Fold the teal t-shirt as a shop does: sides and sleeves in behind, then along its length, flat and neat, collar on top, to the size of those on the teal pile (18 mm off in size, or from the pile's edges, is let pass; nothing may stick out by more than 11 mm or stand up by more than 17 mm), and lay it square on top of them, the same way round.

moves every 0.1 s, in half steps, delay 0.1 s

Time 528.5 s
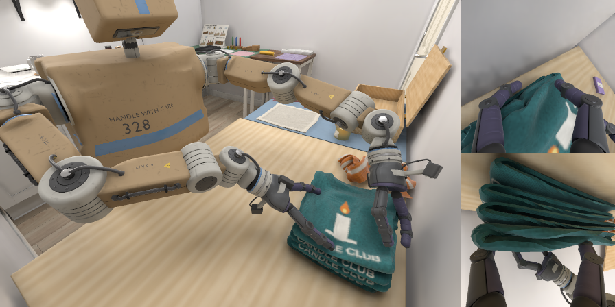C534 R551596330587547485518499598126t500425646i500574647e436562318 L579593312491560421416452473056t500536646i500464647e542545411

L487498515
L489496511
Ri500498500 L492496508
hold
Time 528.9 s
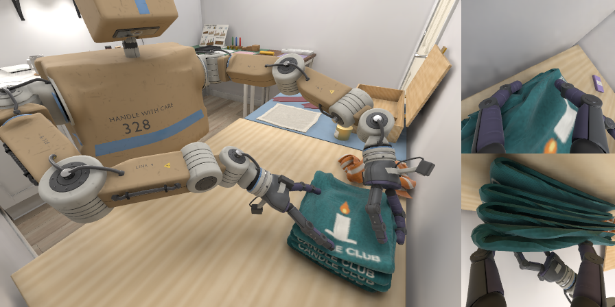C534 R551596330587547485518499598126t500425646i500574647e436562318 L578593314491560421416452473056t500536646i500464647e545541415

hold
Ri500498501
hold
L496496504
L496496506
L498496508
L499496512
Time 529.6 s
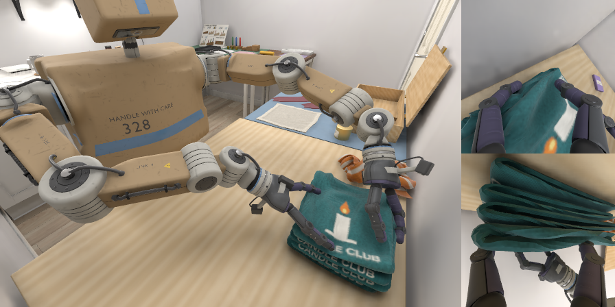C534 R551596330587547485518500598126t500425646i500574646e436562318 L578593314491560421416452473056t500536646i500464647e545541416

Ri500497502 L499496514
L501496516
L501496514
L501496514
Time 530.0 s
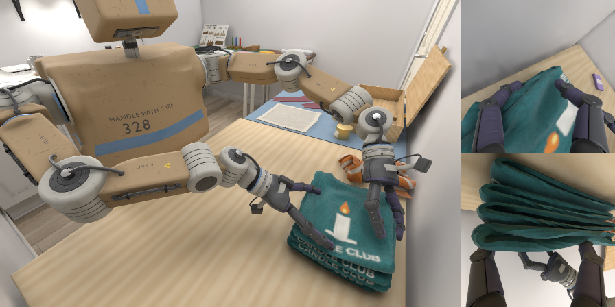C534 R551596330587547485518500598126t500425646i500574647e436562318 L579593316491560421416452473056t500536646i500464647e547539418

L503496514
L503498514
L501498514
L503496514
